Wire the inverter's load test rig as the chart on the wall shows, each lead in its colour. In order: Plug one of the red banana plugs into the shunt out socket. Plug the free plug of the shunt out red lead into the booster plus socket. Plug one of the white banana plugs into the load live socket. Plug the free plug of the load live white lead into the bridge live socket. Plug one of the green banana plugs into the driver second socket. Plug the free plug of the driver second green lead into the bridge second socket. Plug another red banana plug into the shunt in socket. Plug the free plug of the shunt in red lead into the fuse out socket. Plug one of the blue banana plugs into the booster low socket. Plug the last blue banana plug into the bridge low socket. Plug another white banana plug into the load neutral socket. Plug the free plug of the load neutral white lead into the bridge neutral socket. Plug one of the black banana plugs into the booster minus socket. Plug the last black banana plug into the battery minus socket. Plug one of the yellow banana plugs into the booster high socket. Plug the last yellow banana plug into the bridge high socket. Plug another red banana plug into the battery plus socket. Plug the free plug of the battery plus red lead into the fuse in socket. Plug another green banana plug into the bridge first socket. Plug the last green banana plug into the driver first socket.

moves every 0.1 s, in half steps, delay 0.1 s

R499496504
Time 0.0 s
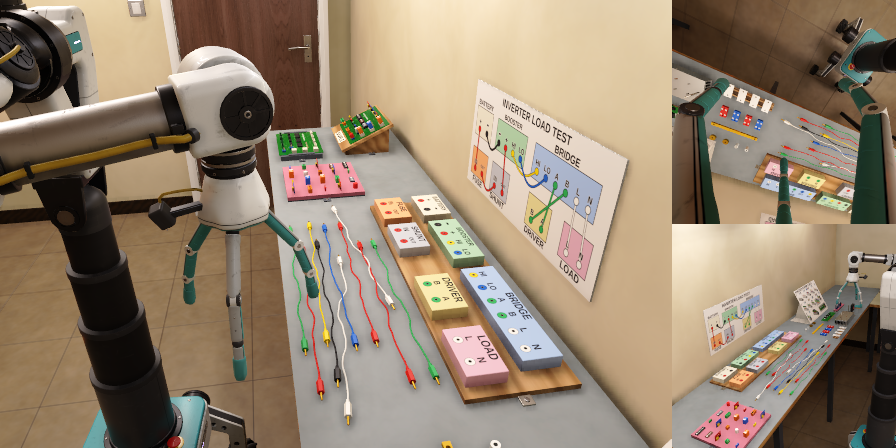C529 R474602378500600500494500600175t500404700i583548700m417548700e397536335

R489498501t500506500i495497500m505497500
R475498499t500512500i490494500m510494500
R469498498t500512500i490494500m510494500
Rt500511500i491495500m509495500
R487496503t500511500i490495500m510495500
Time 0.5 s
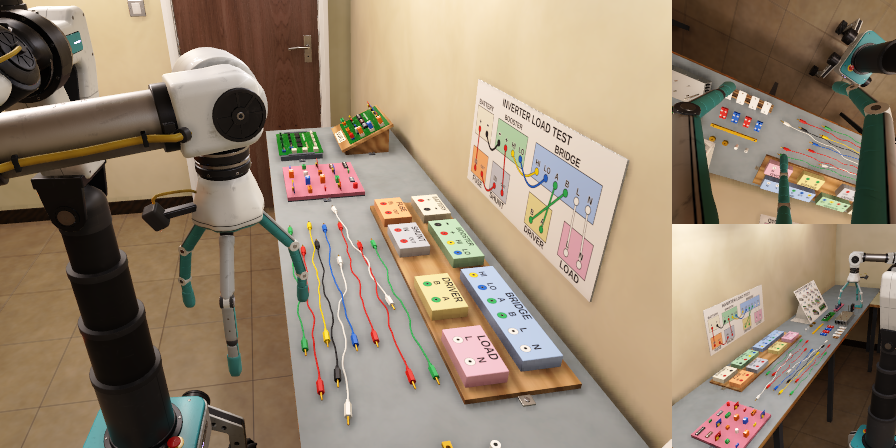C529 R472602378500600500494500600157t500415700i574542700m426542700e394531335

Rt500511500i490495500m510495500
Rt500511500i491495500m509495500
Rt500511500i491494500m509494500
Rt500511500i491494500m509494500
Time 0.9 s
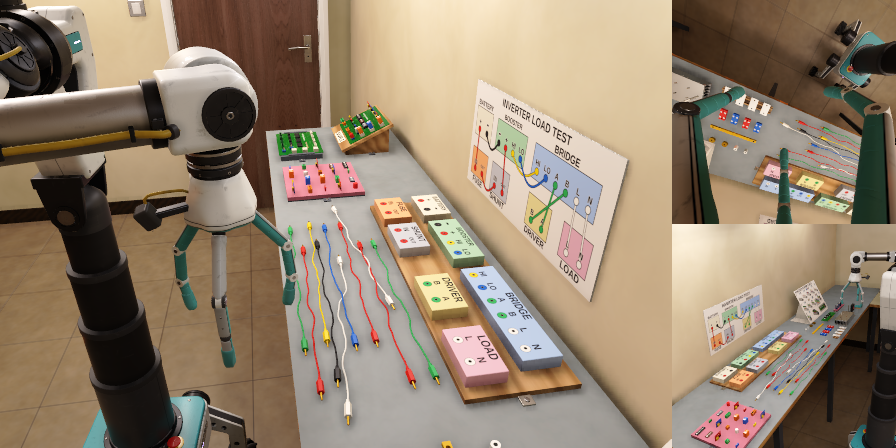C529 R471602378500600500494500600131t500429700i562536700m438536700e393528335

Rt500511500i490494500m510494500
Rt500511500i490495500m510494500
R499494504t500511500i490494500m510494500
R498494506t500511500i490494500m510494500
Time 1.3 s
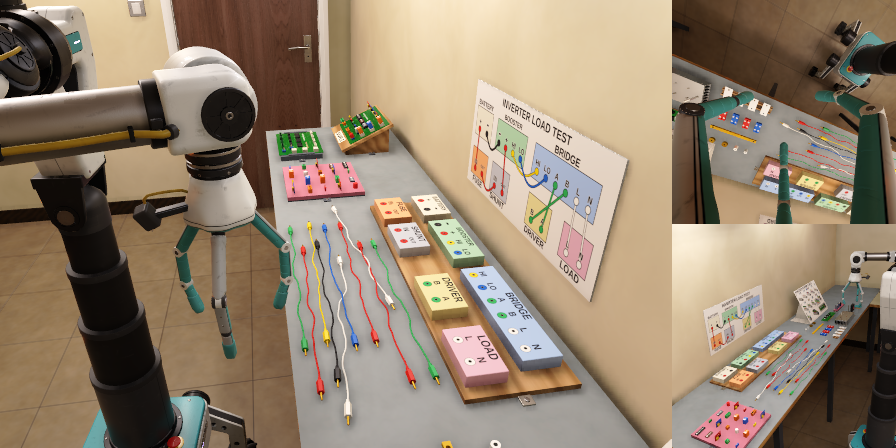C529 R471602378500600500494500600102t500443700i550529700m450529700e393528335

Rt500512500i490494500m510494500
Rt500512500i490494500m510494500
Rt500512500i490494500m511494500
Rt500512500i489494500m511494500
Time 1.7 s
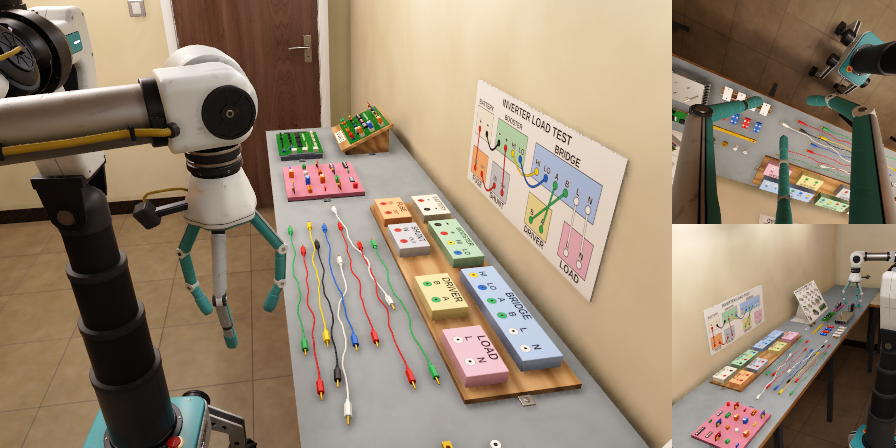C529 R471601378500600500494500600073t500458700i538522700m462522700e393529335

Rt500513500i489494500m511494500
Rt500513500i489494500m511494500
R499500504t500513500i489494500m511494500
Rt500506500i490494500m510494500e494482498
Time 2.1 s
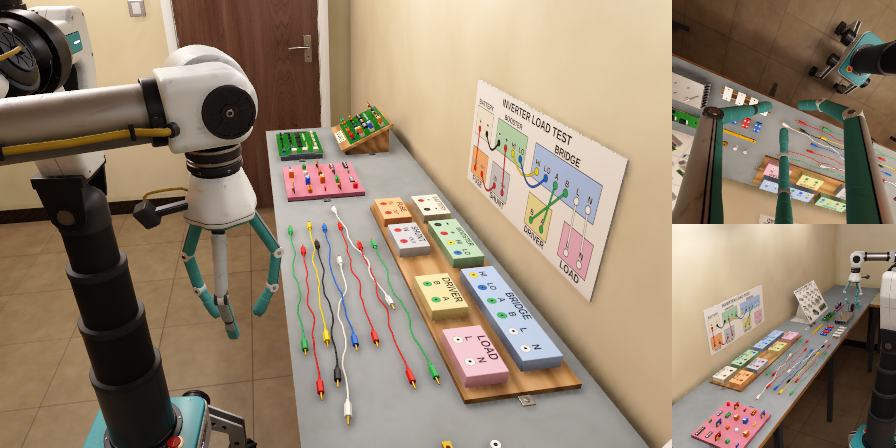C529 R471601378500600500494500600042t500475700i525514700m476514700e393529335

Rt500505500i495497500m505497500e496470499
Rt500503499i498499499m502499499e496460499
Rt500501500i499499500m501499500e498454501
R497498503i498499500e498456499
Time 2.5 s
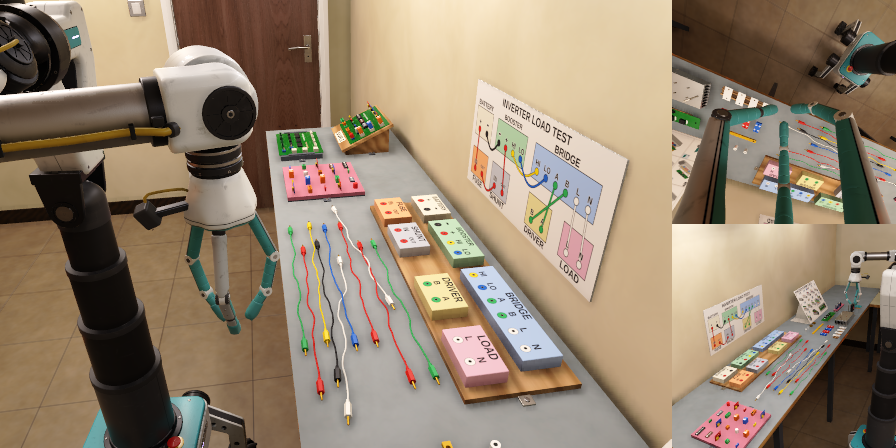C529 R471601378500600500494500600023t500483700i516509700m484509700e393526335

Rt500499500e498458499
hold
Re498472499
R499496504
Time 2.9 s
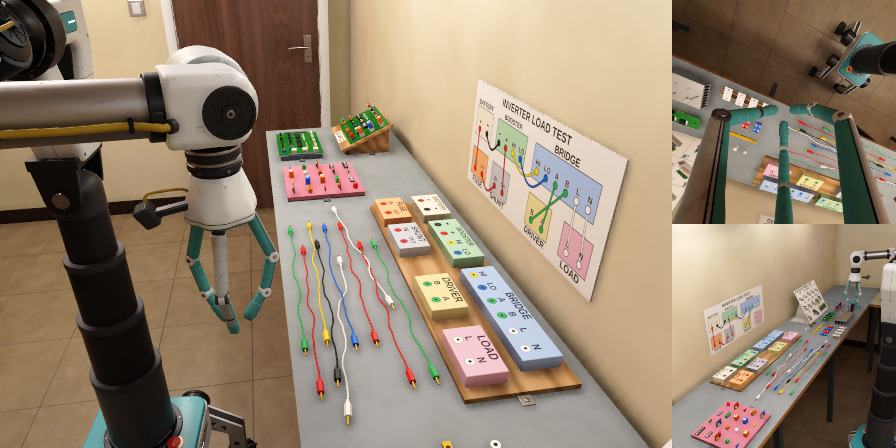C529 R471602378500600500494500600021t500483699i514508700m485508700e393521335

hold
hold
hold
hold
B503505507
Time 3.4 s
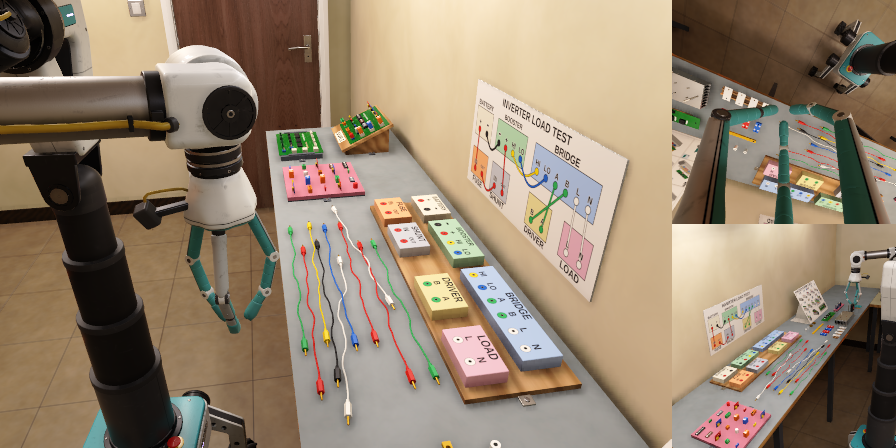C529 R471601378500600500494500600021t500483699i514508700m485508700e394520335

B510514521
B518525538
B524535553
B528543564
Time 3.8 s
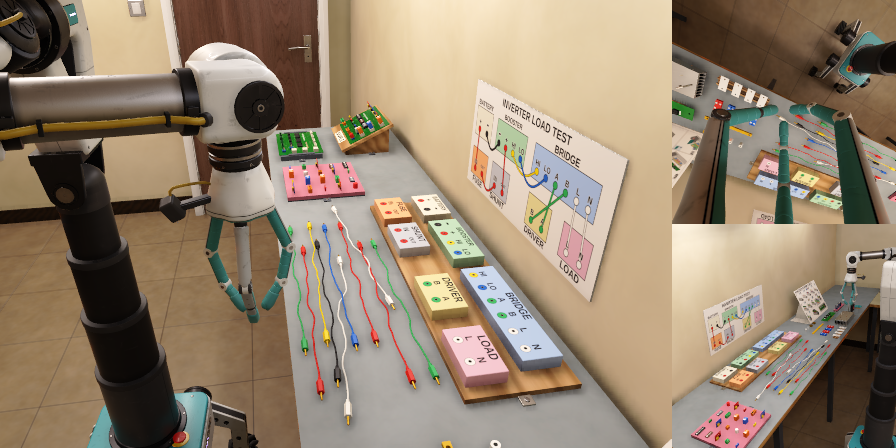C529 R478602387500600501489499599021t500483699i514508700m485508700e405520341

B531548571
B532549574
B531547572
B528542565
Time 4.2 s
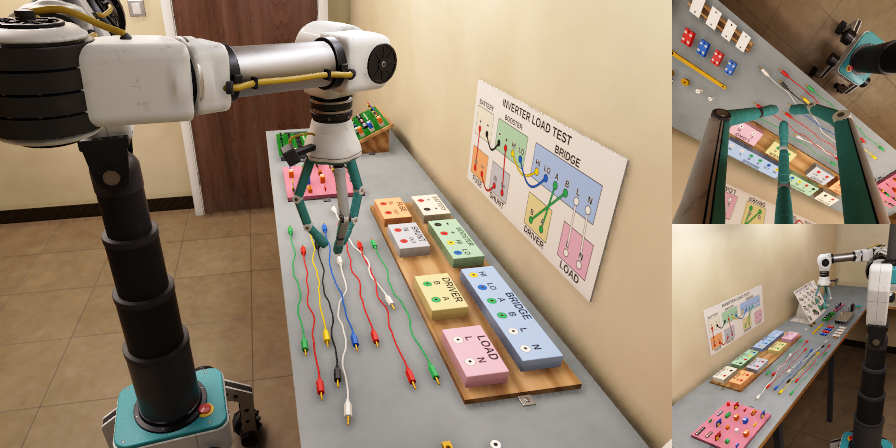C529 R502601424500600500472500596021t500483699i514508700m485508700e442521370

B524534554
B518525541
B510514524
hold
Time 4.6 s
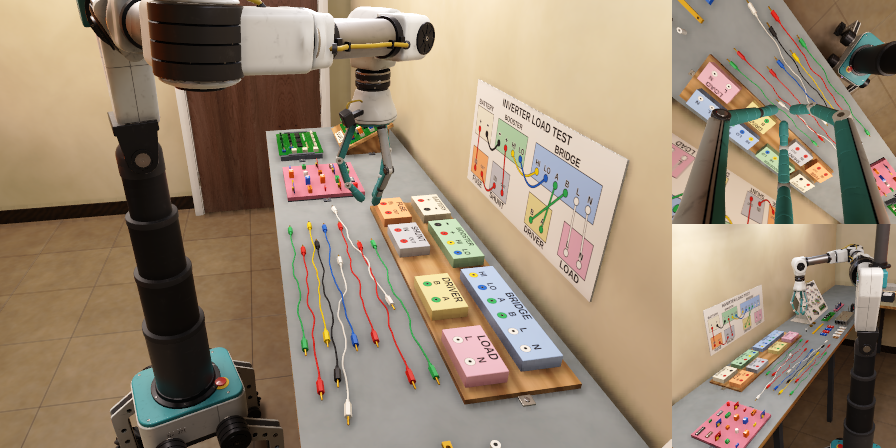C529 R520601469500600499455500589021t500483699i514508700m485508700e466519398

hold
hold
hold
hold
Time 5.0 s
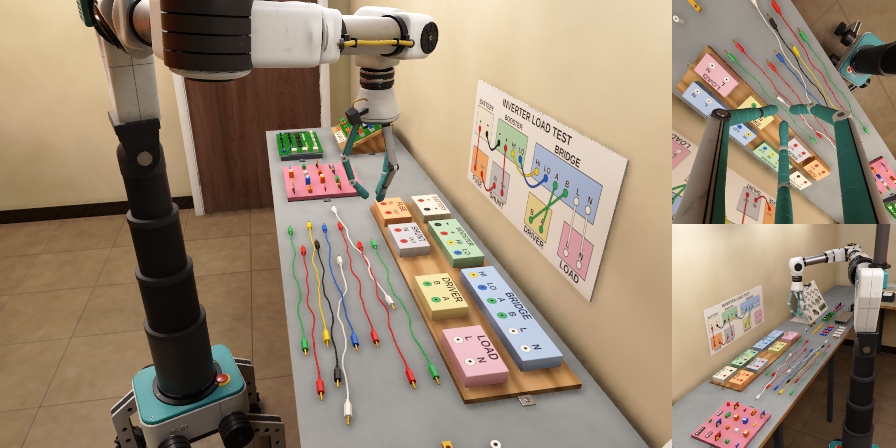C529 R521601470500600500454500589021t500483699i514508700m485508700e468518400

hold
hold
hold
hold
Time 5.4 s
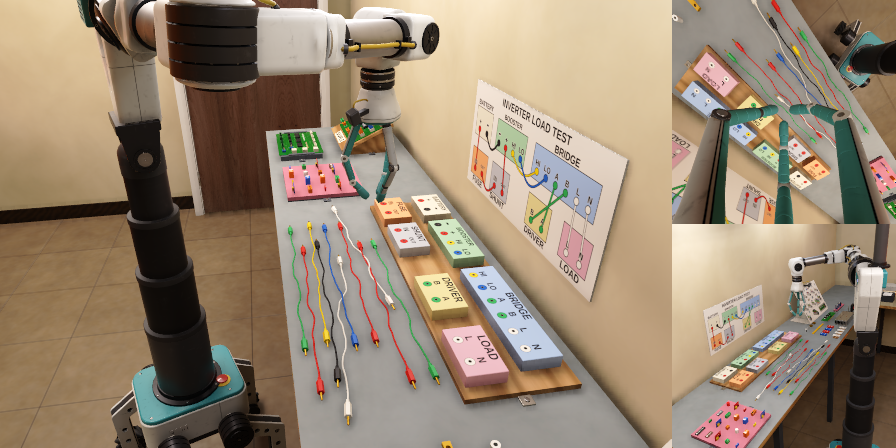C529 R521601471500600500454500589021t500483699i514508700m485508700e468519400

hold
hold
R497498500
hold
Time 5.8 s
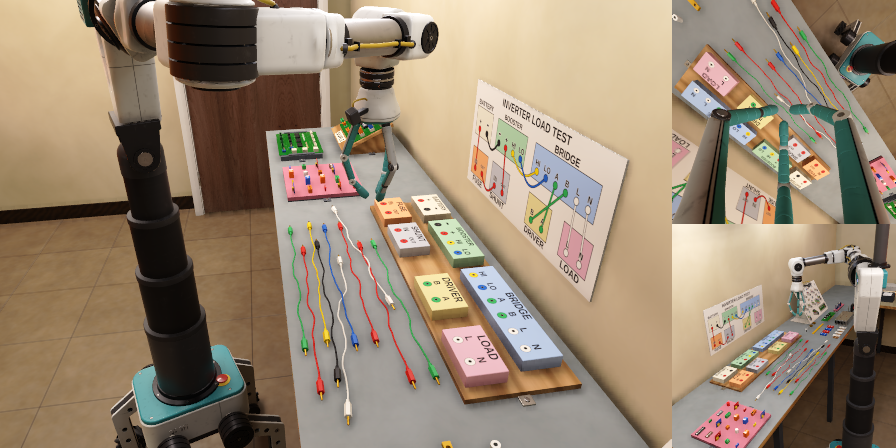C529 R521601471500600500454500589021t500483699i514508700m485508700e468519400

hold
R496498505
R495500512504496501500
R492504522509492502500
R487508534515486504500
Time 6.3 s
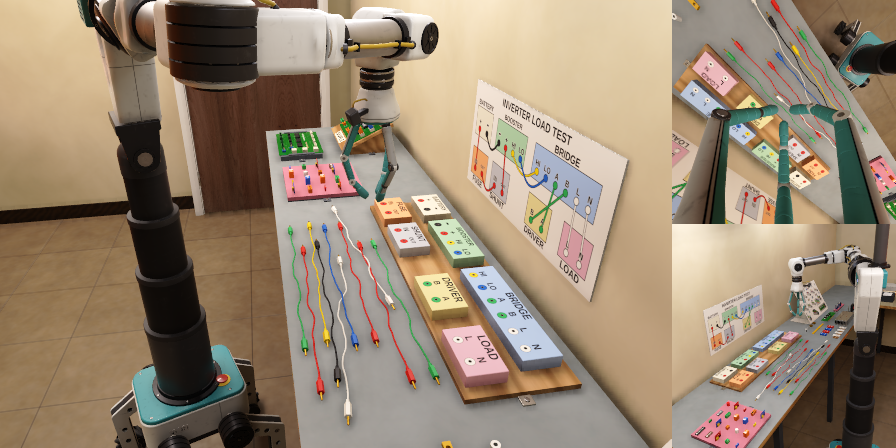C529 R521602472500600501453499588021t500483699i514508700m485508700e468520400

R483510548522482505500
R480512561528476507500
R480514574535474505500
R479514584540470505500
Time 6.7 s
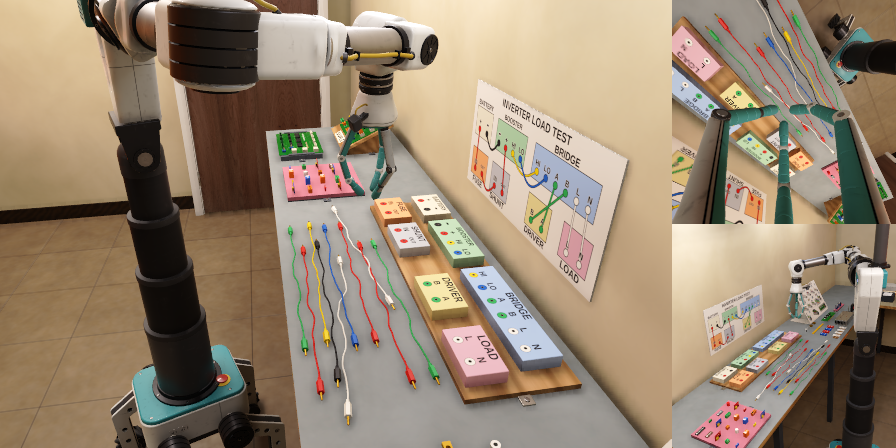C529 R518603480496599512445488582021t500483699i514508700m485508700e469520400

R482512594547470503500
R485508602552470500500
R493502606556472495500
R503498606559476489500
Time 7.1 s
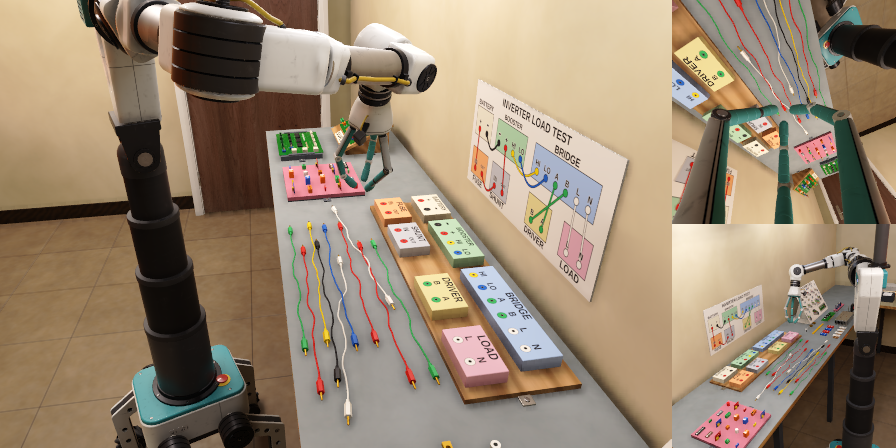C529 R516605493491595531434471569021t500483699i514508700m485508700e469523401

R516494602561482483500
R534494593560490477500
R555496577558498471500
R578504557551508464500
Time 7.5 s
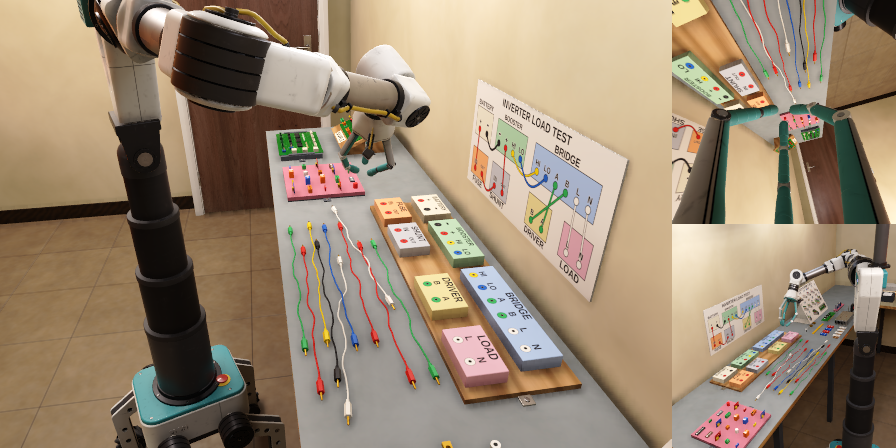C529 R518604511492581558424457549021t500483699i514508700m485508700e469525401

R597516531542518459500
R612536500528528453500
R623558465514536452500
R627586423496544452500
